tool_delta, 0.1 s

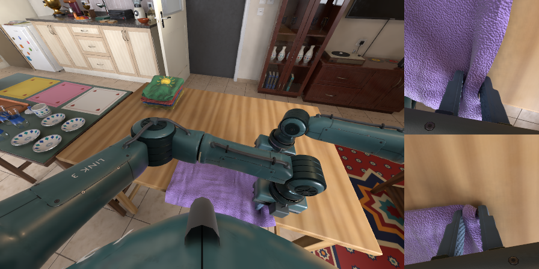R 217 464 311, -14 99 4, 96 15 -25, 20. L 182 464 159, -5 100 6, 96 7 -25, 23. Base. Head 0 45. Camera 1281, 0 71 71, 100 0 0

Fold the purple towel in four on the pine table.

R501496504500500500490 L501495502500500500490
